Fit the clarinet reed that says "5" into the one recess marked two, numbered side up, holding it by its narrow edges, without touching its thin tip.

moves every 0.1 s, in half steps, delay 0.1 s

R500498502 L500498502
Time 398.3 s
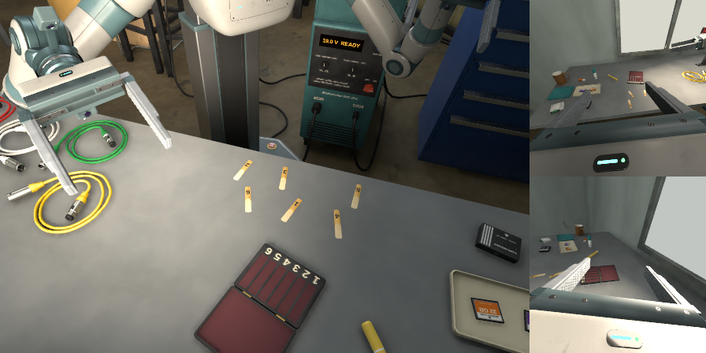C547 R453581332559529424421503439128e364615427 L586570403461530413408492538128e612628493

R508500499502502500500
R523504493508504501500
R546512486516510502500 L501498504
R571520481524514503500
R587524479527518506489e520418367
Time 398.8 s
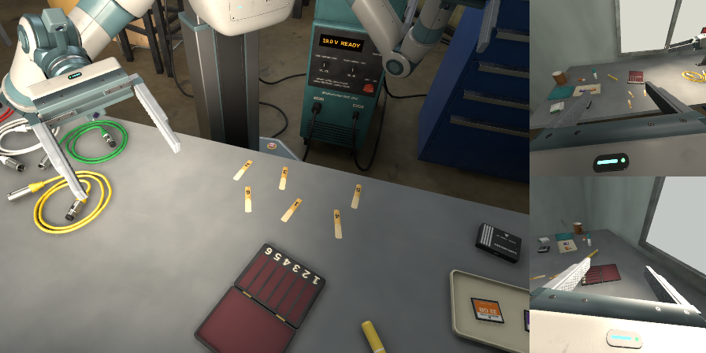C547 R457582331556533424419506442128e365613422 L586570403461530413408492538128e612628493

R585522485527518506500e513394369
R572522491526518505500e518398381
R561522496522516503500e535428400
R559520498522516503485e567478406 L499498504
R564522500522516503500e609524407
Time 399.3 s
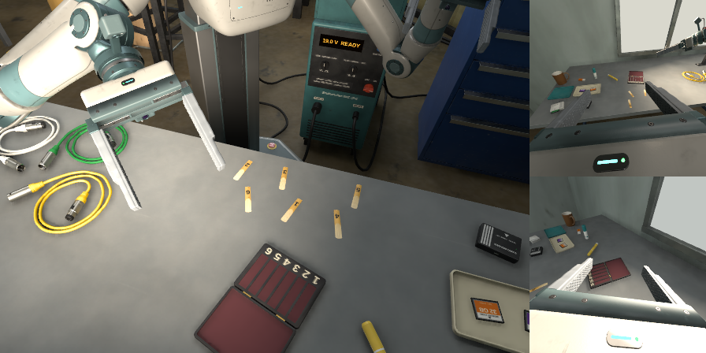C547 R473588328546548425412512454104e369597398 L586570404461530413408492538128e612628493

R576526506526516505500e642546406
R587528512527516506485
R602532522531520506500e676528404
R615538531538522505486e680504407
R625544543542526505500e676474408
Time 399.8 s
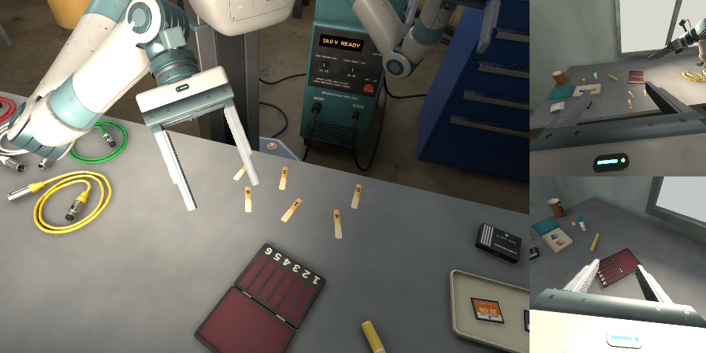C547 R489594329535564431407517469074e396603379 L586570403461531413408492538128e612628493

R628546551543528508485e666454417
R627548561543528508500e651432425
R624550567543528508486e638420435
R620552572545528508500e630420449
R615554578545530508486e628434464
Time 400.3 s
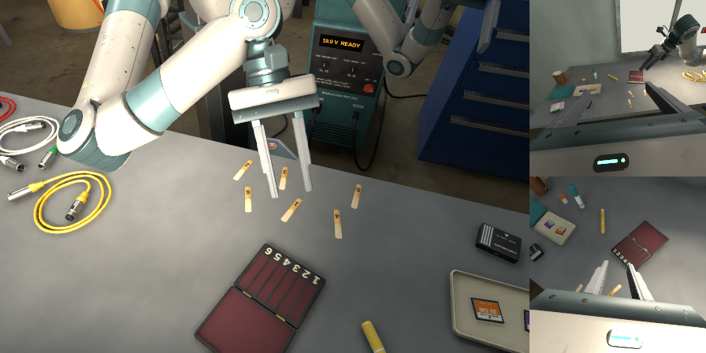C547 R515605340519583448402518493044e429594363 L586570404461530413408492538128e612628493

R614556584546530506500e626446478
R612560587546528506500e621452488
R609562589546528506500e612454493
R607564591546528506500e605454498
R600568586544528504500e593456502
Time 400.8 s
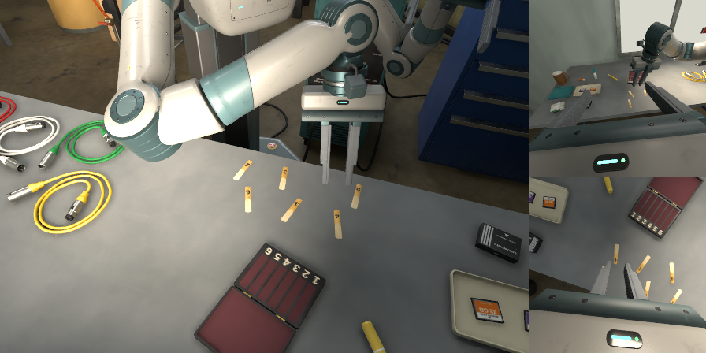C547 R538617357505597475402510518030e454582358 L586570404461530413408492538128e612628493

R589572576540526503500e576460504
R567568557532522502500e558474506
R547560539524516501500e537494507
R527546522516510498500
R513534510
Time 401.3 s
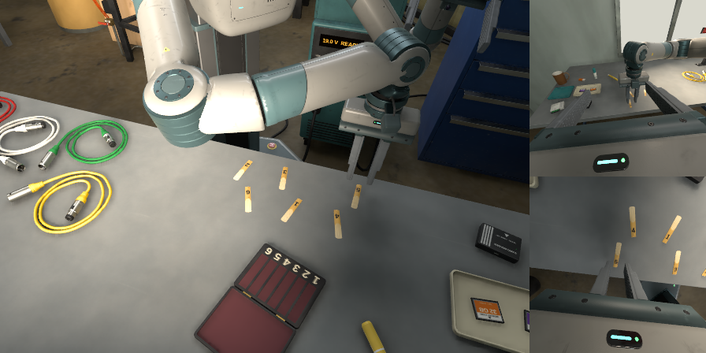C547 R554631369499600497406500535030e470575359 L587570404461530413408492538128e612628493

R503522504
R500510502
hold
hold
hold
hold
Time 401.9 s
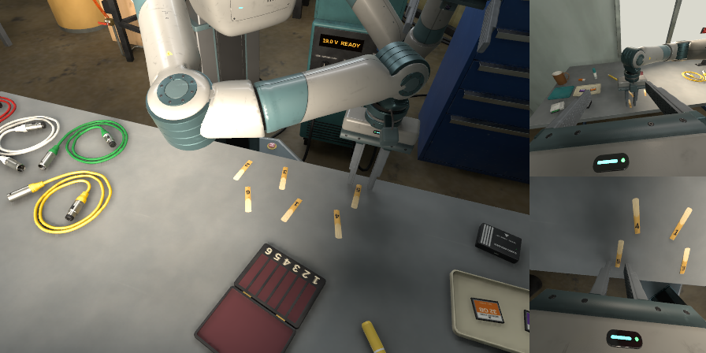C547 R555634370500600500407500536030e470577360 L586570404461530413408492538128e612628493

hold
R498496502
R496496503
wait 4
R500502500
R500506498500500502489
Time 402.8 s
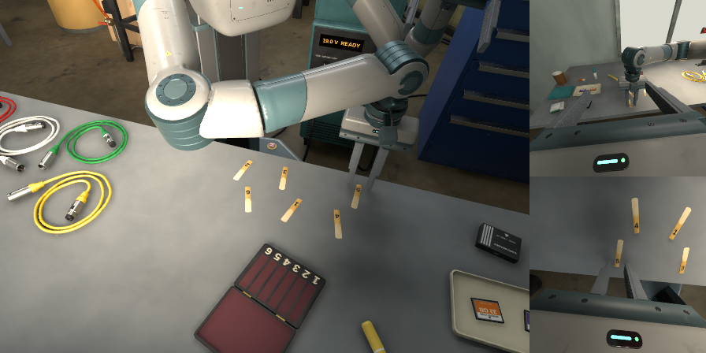C547 R554634370500600500407500536030e470577360 L586570404461530413408492538128e612628493

R500510498
R498512498
R498512500
R498512500
R498512500
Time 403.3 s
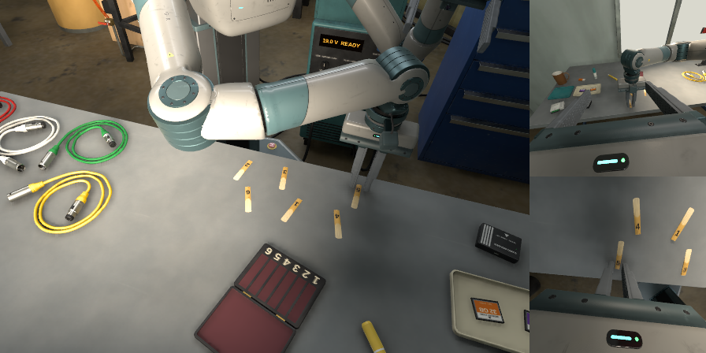C547 R554636370499600500407499536019e471578360 L586570404461530413408492538128e612628493

R500510500
R500508502
R500504502
hold
hold
R498498502
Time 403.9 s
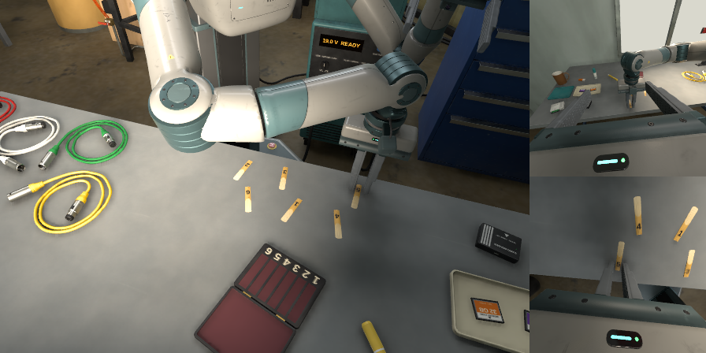C547 R555638370499600500407499536019e471579360 L586570404461530413408492538128e612628493

R498496502500500500497
hold
R498496502498500500497
hold
R498498500500500500497
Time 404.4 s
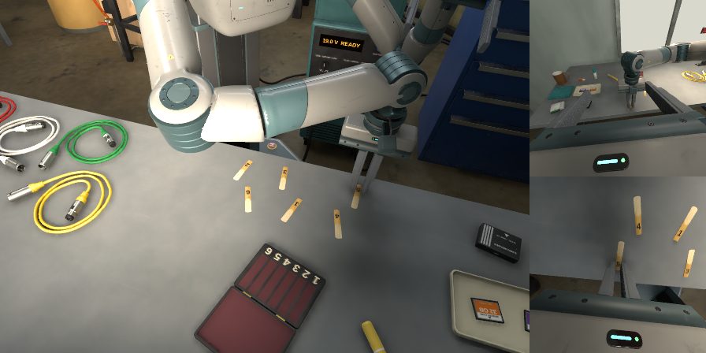C547 R554638370499600500407500536013e471579360 L586570404461530413408492538128e612628493

hold
R498500500500500500497
hold
R498502502500500500505
hold
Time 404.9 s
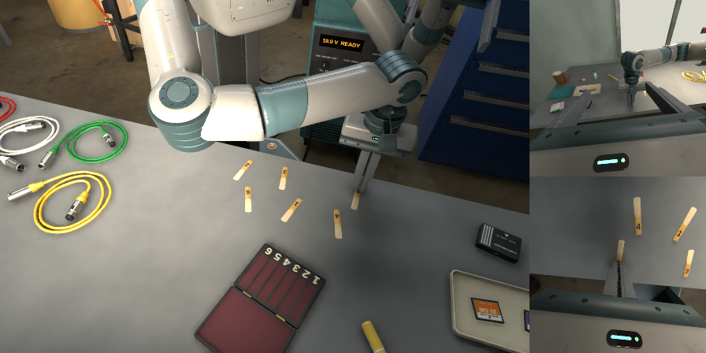C547 R554638369499600500407500536004e471579360 L586570404461530413408492538128e612628493

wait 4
R498496502
R498494502500500500516
R496492499
R494492497500500498500
R494492497
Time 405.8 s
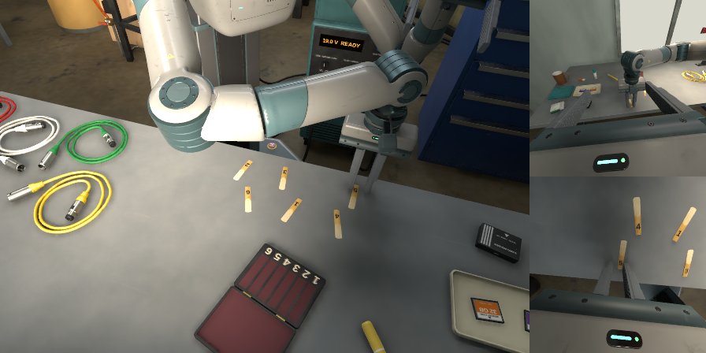C547 R554637369499600500407499536024e470578360 L586570404461530413408492538128e612628493

hold
hold
R498498502
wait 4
R494500501500498500500
R492500503500498500497
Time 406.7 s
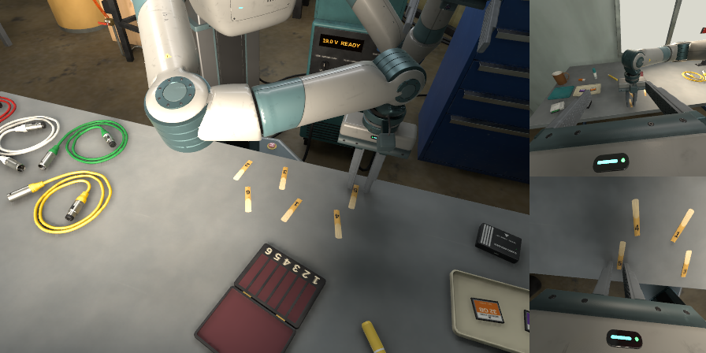C547 R554637369500600500407500536024e469578360 L586570404461530413408492538128e612628493

R492504503
R494506503
R496506501
R498504502
hold
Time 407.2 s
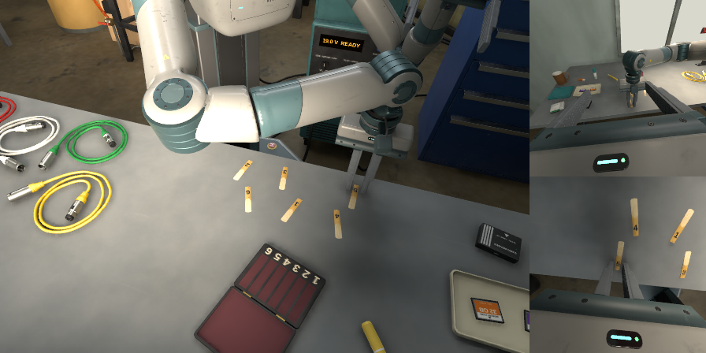C547 R553638369500600500406500535021e468579360 L586570404461530413408492538128e612628493

R500500502500500500497
hold
R498500500500500500497
R498498500
R498498500500500500497
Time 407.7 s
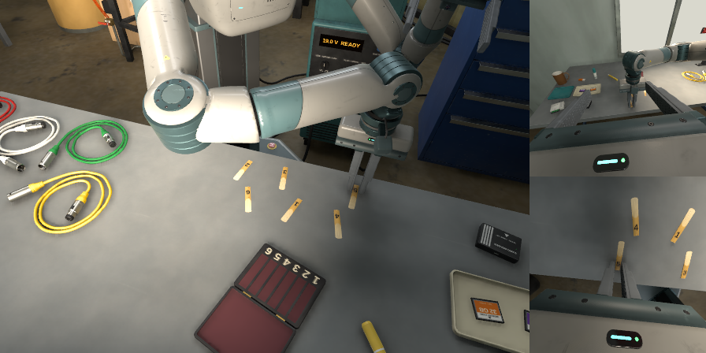C547 R553638369500600500406500535015e469579360 L586570404461530413408492538128e612628493

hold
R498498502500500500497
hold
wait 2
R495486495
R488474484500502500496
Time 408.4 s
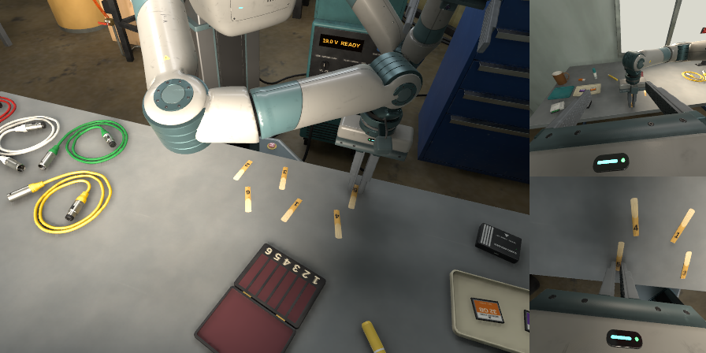C547 R553638369500600500406500535011e468579360 L586570404461530413408492538128e612628493

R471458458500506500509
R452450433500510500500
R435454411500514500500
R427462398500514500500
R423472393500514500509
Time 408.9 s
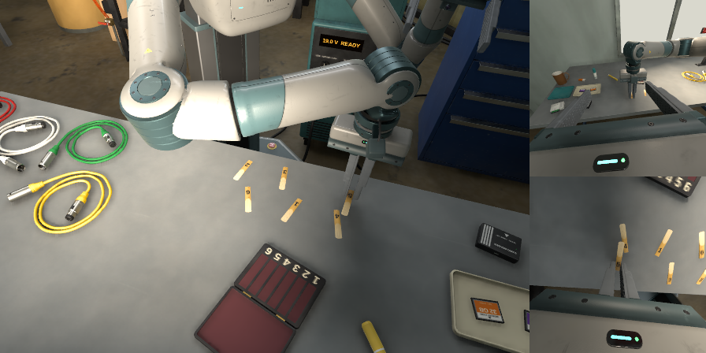C547 R545631358500600500408500540012e462575357 L586570404461530413408492538128e612628493

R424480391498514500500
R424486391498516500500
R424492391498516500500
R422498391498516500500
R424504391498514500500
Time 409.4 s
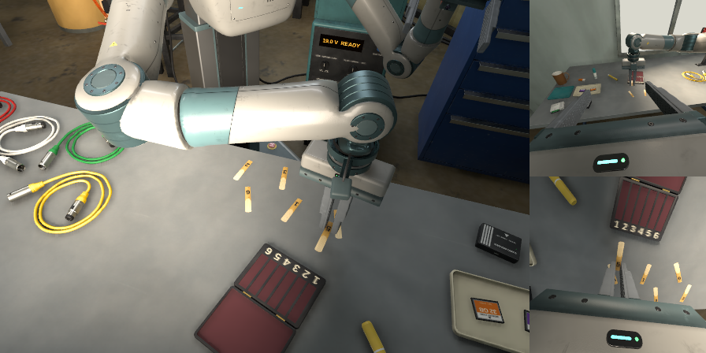C547 R531628335500600501413500550012e449571355 L586570404461530413408492538128e612628493

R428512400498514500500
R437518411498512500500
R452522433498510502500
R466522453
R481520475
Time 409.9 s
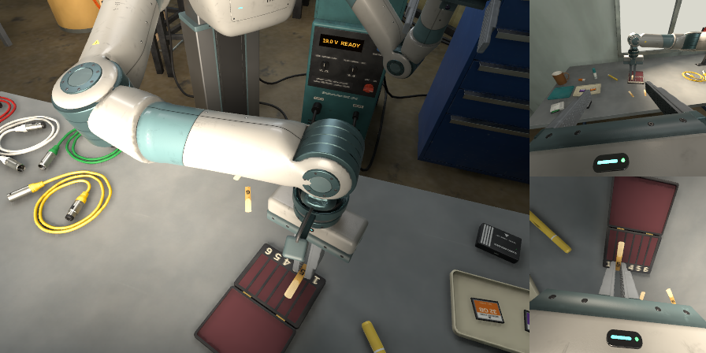C547 R518631317500600500418500557012e442570355 L586570403461530413408492538128e612628493

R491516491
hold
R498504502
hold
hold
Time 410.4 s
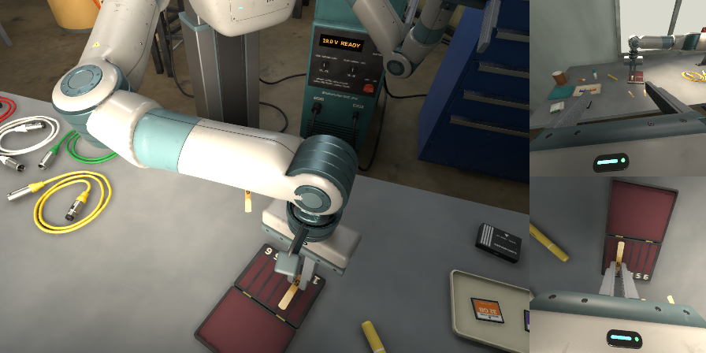C547 R516634314500600500418500558012e441571355 L586570404461530413408492538128e612628493

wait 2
R502502500500502498500
R504506499
R504510501
R502510500
R500508502
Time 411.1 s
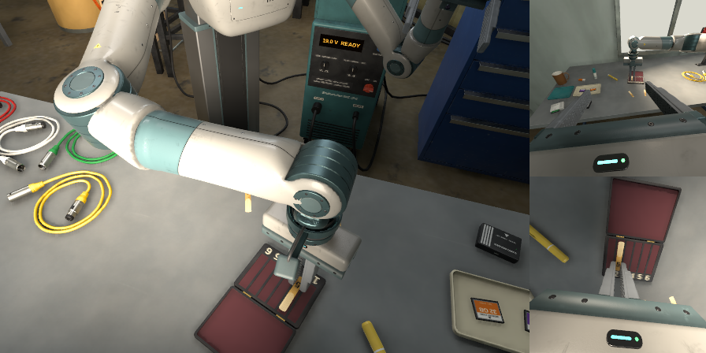C547 R517635314500600500419500558012e442572355 L586570404461530413408492538128e612628493

R500506502
R500504502
hold
hold
hold
R500498502500500500510
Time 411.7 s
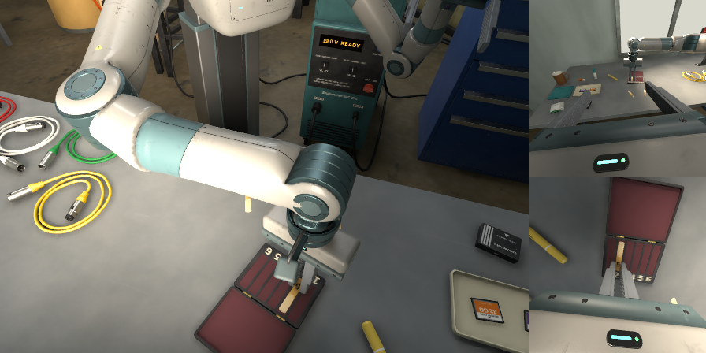C547 R517636314500600500419500558012e442572355 L586570404461530413408492538128e612628493

R500498502500500500504
hold
hold
R500496502
R500490502
R500478502500500500507
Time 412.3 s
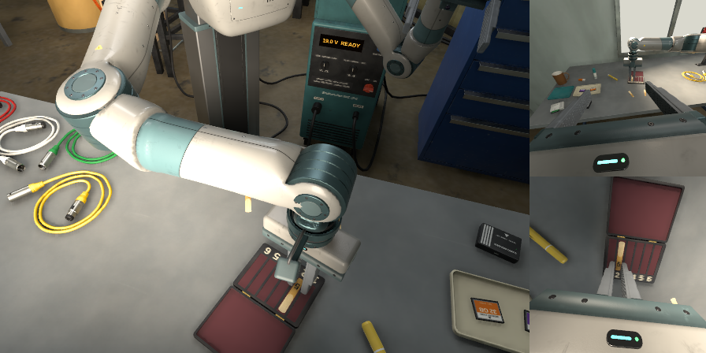C547 R517636314500600500419500558016e442572355 L586570404461530413408492538128e612628493

R497456506
R494434513500500500519
R486410528
R480394542500500500509
R475392553
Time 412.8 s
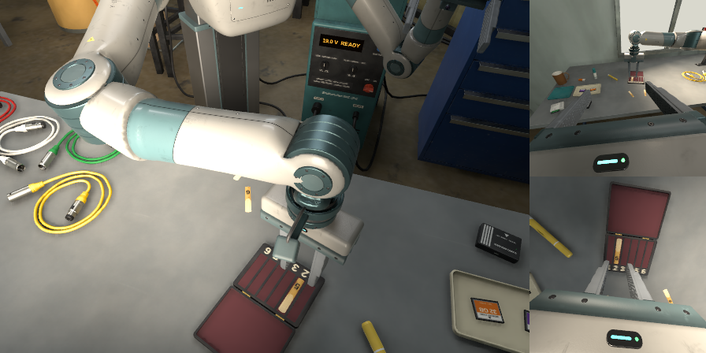C547 R516623317500600500419501558050e439567354 L586570404461530413408492538128e612628493

R472404557e464452497
R475430549502500500500e470454498
R481452538e476458499
R487474524
hold
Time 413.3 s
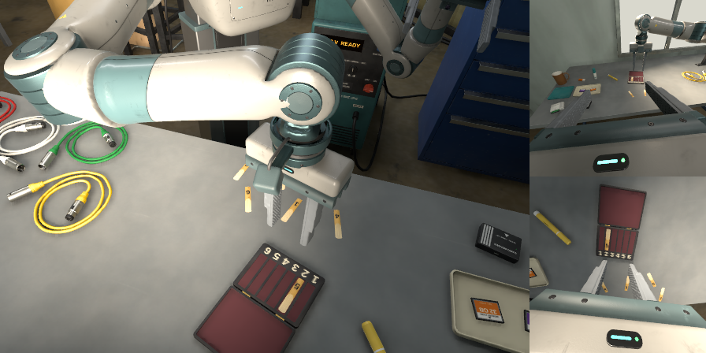C547 R511610325501600499419501558050e433559354 L586570404461530413408492538128e612628493

hold
hold
hold
R500498502
hold
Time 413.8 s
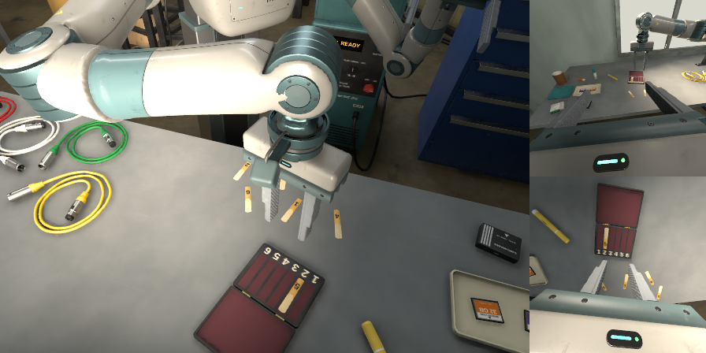C547 R511609326500600500419500558050e431558354 L586570404461530413408492538128e612628493

hold
hold
hold
hold
hold
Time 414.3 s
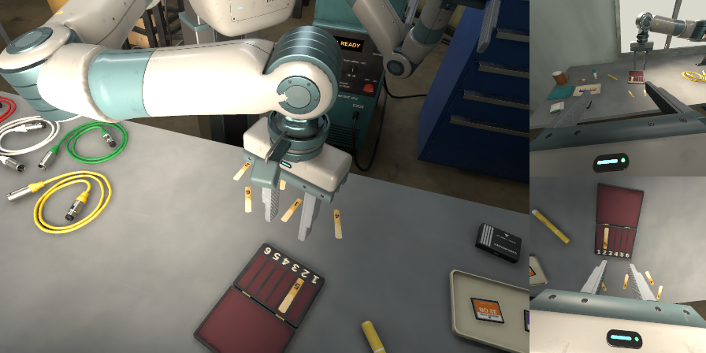C547 R511609326500600500419500558050e432558354 L586570404461530413408492538128e612628493

done
